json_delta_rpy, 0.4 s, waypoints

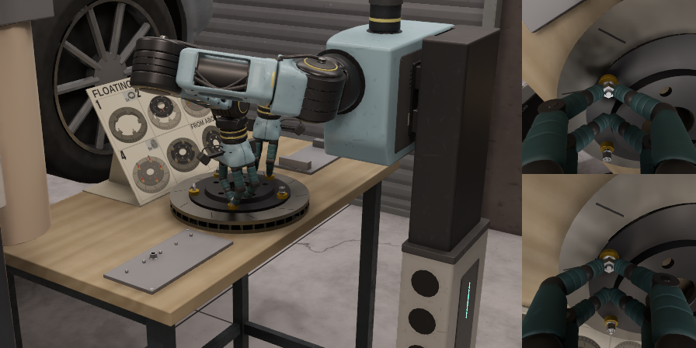R 401 -98 913, 10 5 -99, -45 90 0, 6, tips 19 -11 129, 19 11 130, -19 6 128, -19 -4 128. L 343 80 913, -5 -9 -99, 90 -44 0, 6, tips 19 11 130, 19 -12 130, -19 -5 128, -19 5 128. Base. Camera -565 1375 1546, 52 -78 -35, -84 -55 0

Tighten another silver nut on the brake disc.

{"right": {"position": {"x": 1.3, "y": -2.6, "z": 1.5}, "rotation": {"roll": 0.0, "pitch": 0.1, "yaw": -9.2}, "grip": 0.00, "thumb": {"thumb_x": 0.0, "thumb_y": 25.4, "thumb_z": -15.4}, "index": {"index_x": 0.0, "index_y": -40.0, "index_z": -31.0}, "middle": {"middle_x": 0.0, "middle_y": -31.9, "middle_z": -25.0}, "ring": {"ring_x": 0.0, "ring_y": 31.8, "ring_z": -25.9}}, "left": {"position": {"x": -6.3, "y": 5.2, "z": 0.5}, "rotation": {"roll": 0.0, "pitch": 0.1, "yaw": -27.6}, "grip": 0.00, "thumb": {"thumb_x": -0.1, "thumb_y": -21.6, "thumb_z": -11.5}, "index": {"index_x": 0.0, "index_y": 33.0, "index_z": -21.0}, "middle": {"middle_x": 0.0, "middle_y": 26.0, "middle_z": -18.0}, "ring": {"ring_x": 0.0, "ring_y": -25.6, "ring_z": -17.5}}, "base": {"forward": -0.1, "left": 0.0, "turn_left": 0.0}}
